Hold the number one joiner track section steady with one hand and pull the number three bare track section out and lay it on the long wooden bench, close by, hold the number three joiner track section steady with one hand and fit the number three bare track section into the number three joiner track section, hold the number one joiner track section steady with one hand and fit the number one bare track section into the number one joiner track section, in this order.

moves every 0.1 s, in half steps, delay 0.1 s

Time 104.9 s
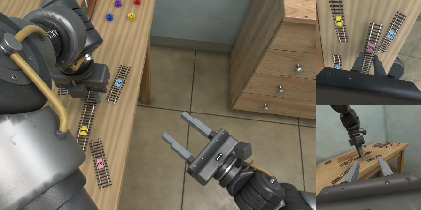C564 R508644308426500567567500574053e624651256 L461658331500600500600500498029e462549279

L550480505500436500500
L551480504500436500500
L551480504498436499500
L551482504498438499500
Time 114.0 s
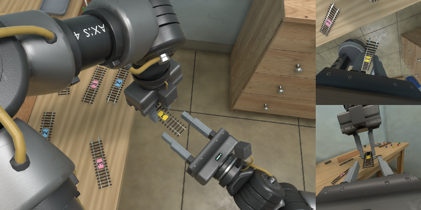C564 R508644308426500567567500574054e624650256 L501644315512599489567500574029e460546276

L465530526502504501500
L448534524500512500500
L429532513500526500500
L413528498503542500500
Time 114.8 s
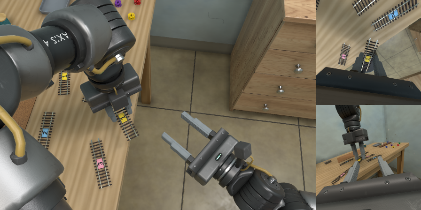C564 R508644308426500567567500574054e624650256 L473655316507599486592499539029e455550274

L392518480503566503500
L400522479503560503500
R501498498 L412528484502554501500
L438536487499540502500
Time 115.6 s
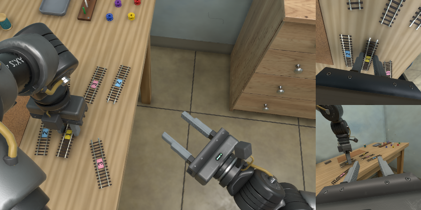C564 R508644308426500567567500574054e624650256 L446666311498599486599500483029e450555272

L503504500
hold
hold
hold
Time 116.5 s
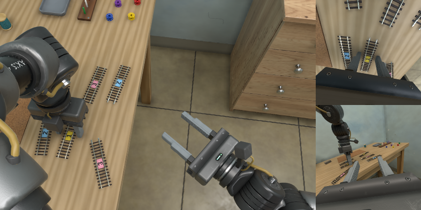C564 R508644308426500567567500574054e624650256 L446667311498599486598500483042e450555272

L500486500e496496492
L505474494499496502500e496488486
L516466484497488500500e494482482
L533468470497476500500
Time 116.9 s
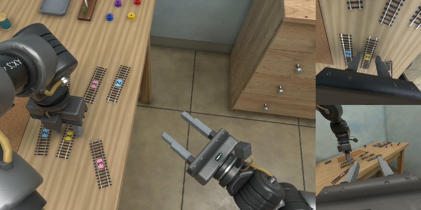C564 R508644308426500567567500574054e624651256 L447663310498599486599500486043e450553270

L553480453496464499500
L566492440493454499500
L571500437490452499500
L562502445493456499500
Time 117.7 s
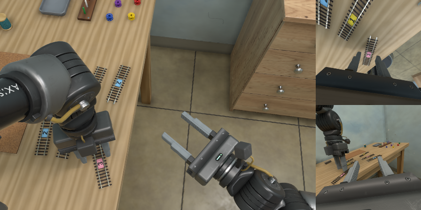C564 R508644308426500567567500574054e624651256 L465661294506598480596500529043e444552263

hold
hold
hold
L503512500
L505522497
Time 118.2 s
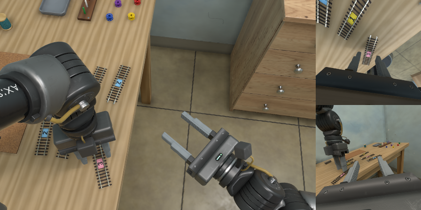C564 R508644308426500567567500574054e624651256 L465661294506598480596500529043e444552263

L503528497
L501524498
L500518500
L500512500
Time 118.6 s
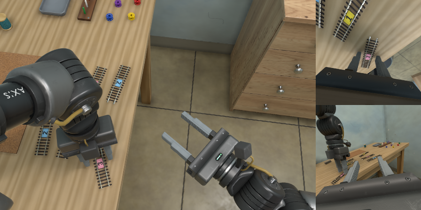C564 R508644308426500567567500574054e624651256 L466666293506598480596500529043e444555265

L502506501
L502504501501500498473
hold
L500504500500500500500
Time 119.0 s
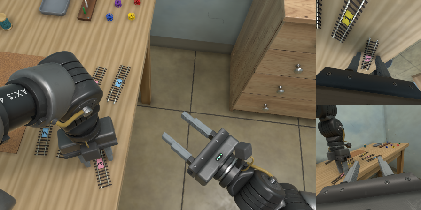C564 R508644308426500567567500574054e624651256 L465667293506598480596500529042e443556265

hold
hold
L503504500
L501502498
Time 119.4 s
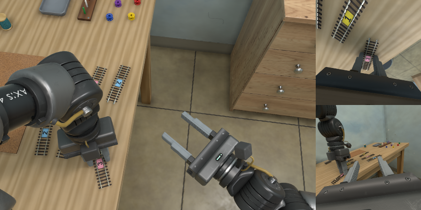C564 R508644308426500567567500574054e624651256 L466667294506598480596500529029e444556265

L501492498
L503478503500498500500
L518460515500490500500
L538450532500482500500
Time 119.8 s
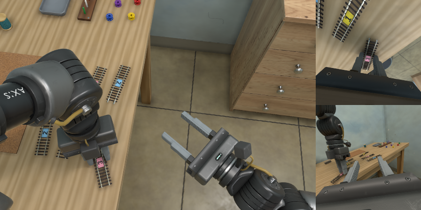C564 R508644308426500567567500574054e624651256 L467663294507598480595500531029e444554264

L565450557500468500500
L583458575500456500500
L594466584500450500500
L597466584500450500500
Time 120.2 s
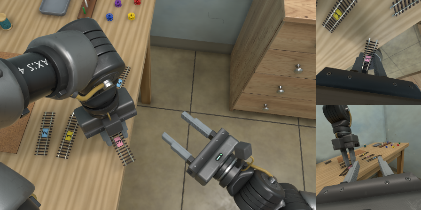C564 R508644308426500567567500574054e624651256 L482655308511598483583500556029e453550271

L587466565501458498500
L576464543501468498500
L561464512501480498500
L543466489500490500500
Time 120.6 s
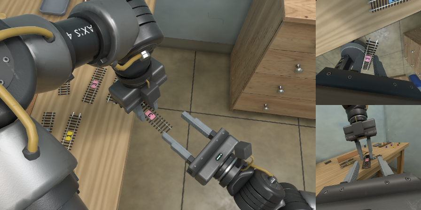C564 R508644308426500567567500574054e624651256 L497648317515598486568500573029e461547277

L528472479
R500500500500500500462 L517480483
R500500500 L509492492
L504498498
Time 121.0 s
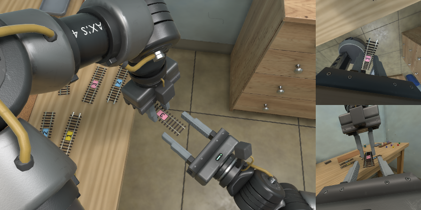C564 R508644308426500567567500574042e624651256 L501644314515598486567500574029e461544275

hold
hold
hold
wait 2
L500500500501500498514
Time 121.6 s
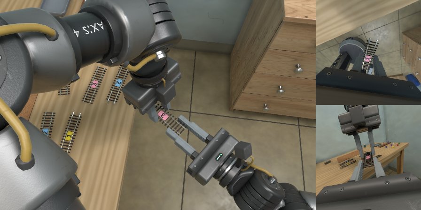C564 R508644308426500567567500574029e624651256 L501644314515598486567500574029e461544275

hold
hold
L500500500500500500500
hold
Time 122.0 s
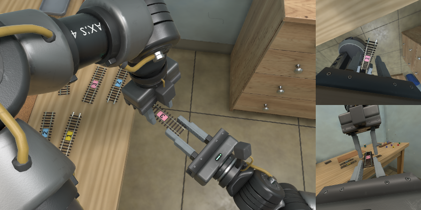C564 R508644308426500567567500574029e624651256 L501644314516598486567500574043e461545275

hold
L501494498
L501484498
L495472503500504500500
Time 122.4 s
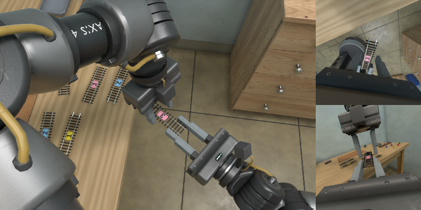C564 R508644308426500567567500574029e624651256 L501643314516598486567500574043e461544275

L483464511502512501500
L464468522504526501500
L445480535509540502500
L430500546510550503500
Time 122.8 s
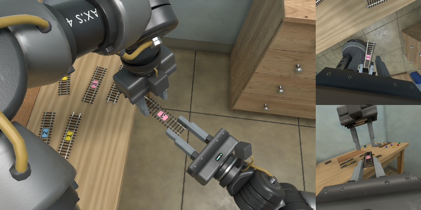C564 R508644308426500567567500574029e624651256 L495637318513598487578498563043e462540273

L421520551512556505500
L419540553512558505500
L418556551512560505500
L419564553512558505500
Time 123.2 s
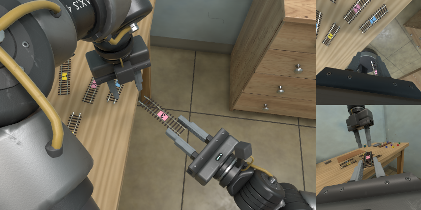C564 R508644308426500567567500574029e624651256 L479643328506599491596497528043e466543277

L419566553512558505500
L419564553512558505500
L425562549513554503500
L437552541510544503500
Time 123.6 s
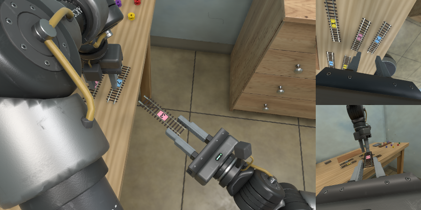C564 R508644308426500567567500574029e624651256 L463656339501600496599498489043e467552284

L454538530509534502500
L475522518504520501500
hold
L499502502502502501500
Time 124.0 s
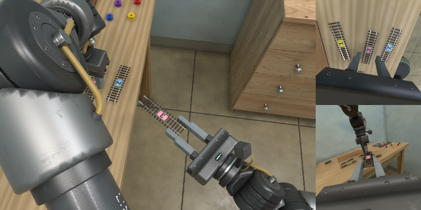C564 R508644308426500567567500574029e624651256 L457661343500600499596499473043e467557287

hold
hold
L500512500
L502524501
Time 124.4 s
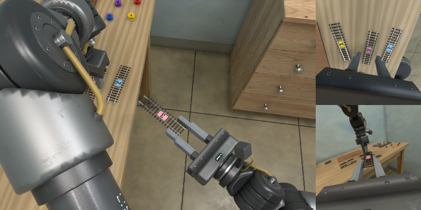C564 R508644308426500567567500574029e624651256 L457662343500600500596500473043e467557287

L502528501
L502524501
L501518498
L501512498
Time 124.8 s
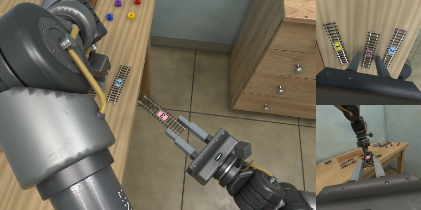C564 R508644308426500567567500574029e624651256 L457667343500600500596500473043e467560288

L501508498
L500504500500500500473
hold
hold
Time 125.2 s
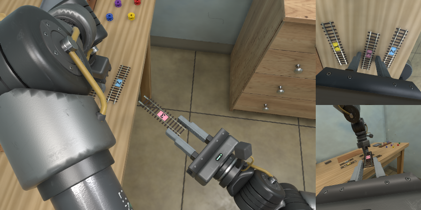C564 R508644308426500567567500574029e624651256 L457668343500600500596500473029e467561288

hold
L500502500
L500492500
L501478498500498500500
L508458496500488500500
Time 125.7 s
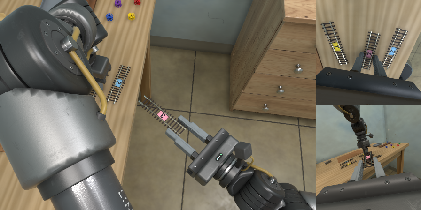C564 R508644308426500567567500574029e624651256 L457667343500600500596500473029e467560288

L518448494500474500500
L530450489500456500500
L538460485500444500500
L541468482498436499500
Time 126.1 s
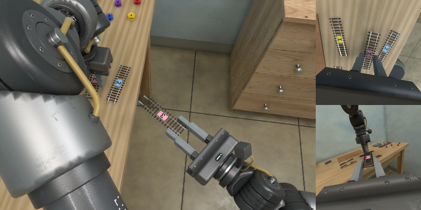C564 R508644308426500567567500574029e624651256 L461658341500600501600500494029e466553284

L543468483498434499500
L544468485498434499500e489488485
L544466485500434500500
L543468483500434500500
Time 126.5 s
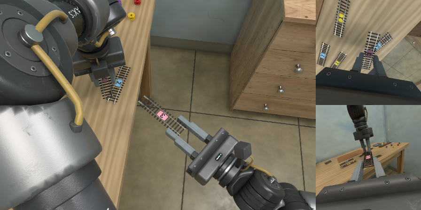C564 R508644308426500567567500574029e624651256 L470651338500600500592500538029e464550281

L544468482500438500500
L541474479498450499500
L536478478498464499500
L525488482500482500500
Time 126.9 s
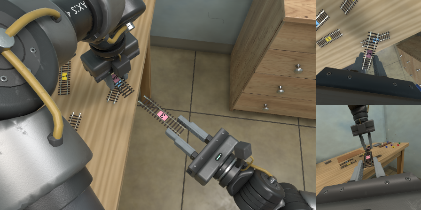C564 R508644308426500567567500574029e624651256 L478645335500600501571499571029e463547279

L516492487
L508498494
L504498498498500499500
L501500498
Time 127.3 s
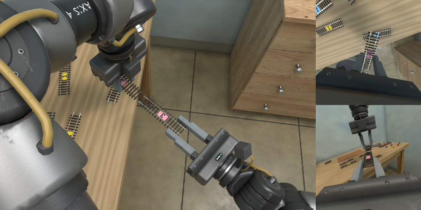C564 R508644308426500567567500574029e624651256 L481644333500600501567499574029e463546278

hold
hold
L503500497
L502500494
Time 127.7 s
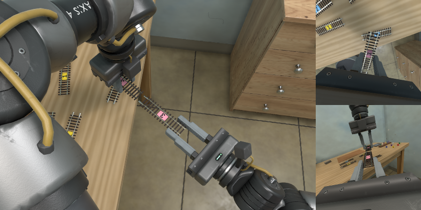C564 R508644308426500567567500574029e624651256 L481644332501600500567499574029e463546278

L504500493
hold
L505500497
L507500495
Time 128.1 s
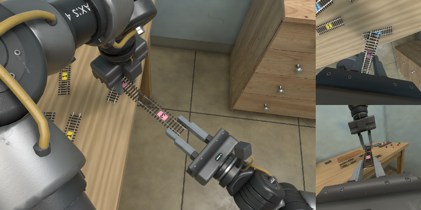C564 R508644308426500567567500574029e624651256 L481644331501600500567499574029e462546277

L509500492
L511498491
L512498489
L512500489
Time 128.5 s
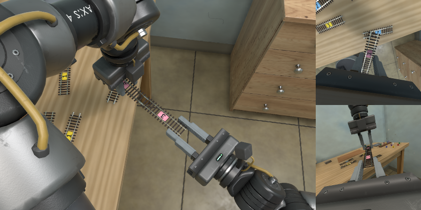C564 R508644307426500567567500574029e624651256 L482644330500600501567500574029e462545277

L513500490498500499500
L513500490
hold
hold
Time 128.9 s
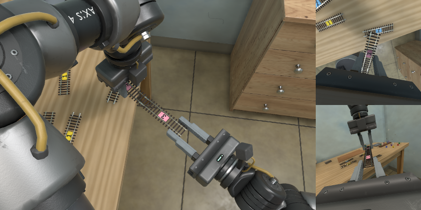C564 R509644307426500567567500574029e624651256 L484644329499600501567500575029e462545277

L501500498
L499500502
L497500503
hold
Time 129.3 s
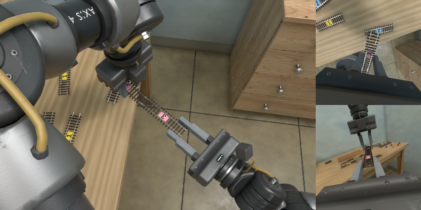C564 R508644308426500567567500574029e624651256 L483644330500600501567500575029e462545277

hold
hold
R500500500500500500525
hold
hold
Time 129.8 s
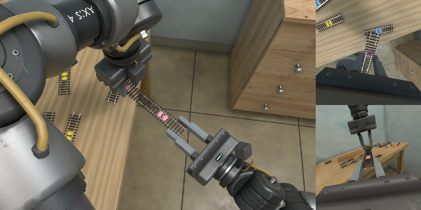C564 R508644308426500567567500574038e624651256 L483644330500600500567500575029e462545277

R500498500
hold
hold
L499500502
L493504505
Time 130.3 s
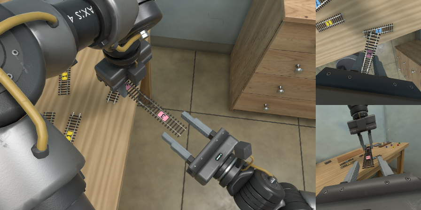C564 R508644308426500567567500574054e624651256 L483644330500600500567500574029e462545277

L487512510
L479520519
L470528517500504500500
L462532508500514500500
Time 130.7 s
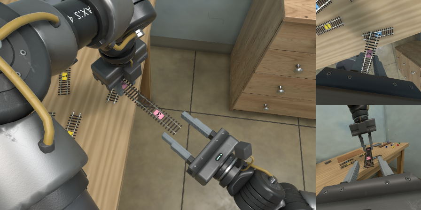C564 R508644308426500567567500574054e624651256 L479648333500600500567500574029e463548279

L456534487502526501500
L453534466502540501500
L451534443502550501500
L450534429500556500500
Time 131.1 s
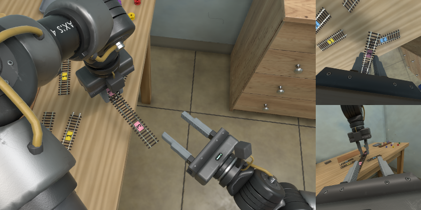C564 R508644308426500567567500574054e624651256 L470655327500600500584500555029e456551275

L456536432500554500500
L464542444500544500500
L475544461500532500500
L485540480500516500500
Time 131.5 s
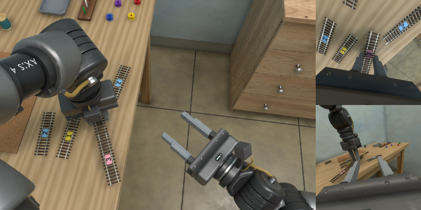C564 R508644308426500567567500574054e624651256 L463663316500600501596500527029e448553269

L494532492500508500500
L497518497
L500508500500500500500
hold
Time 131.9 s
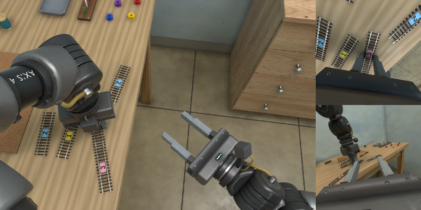C564 R508644308426500567567500574054e624651256 L462667315500600501597500523029e447556269

hold
hold
L501502498500500500514
hold
hold
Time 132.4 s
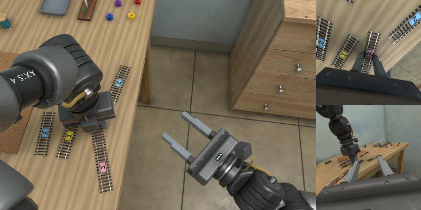C564 R508644308426500567567500574054e624651256 L462667315500600501597500523038e447556269

hold
L500496500
L500488500
L496476499498502499500
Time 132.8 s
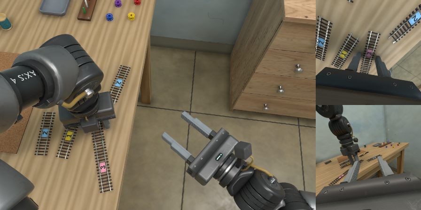C564 R508644308426500567567500574054e624651256 L462667315500600501597500523043e447555269

L490466497497508500500
L475468495493520499500
L458478491490532499500
L445490488484540500500
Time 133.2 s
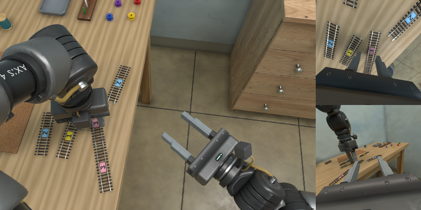C564 R508644308426500567567500574054e624651256 L457661313500600496599500511043e448552267

L442498485484542500500
L448502488486538501500
L462502492490528499500
L478500495494516500500
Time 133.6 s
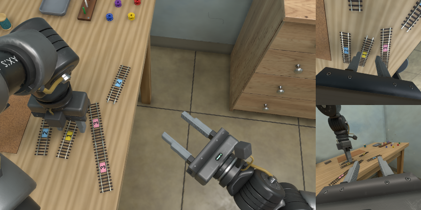C564 R508644308426500567567500574054e624651256 L447661311498599487599500486043e450551270

hold
hold
hold
L500512500500502500500
L501524498
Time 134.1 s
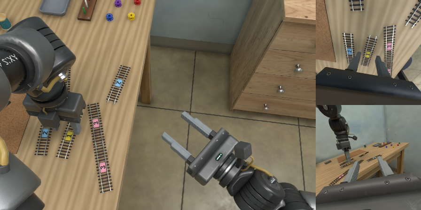C564 R508644308426500567567500574054e624651256 L446661311498599487599500483043e451552270

L500528497500502500500
L500524500
L500518500
L500512500
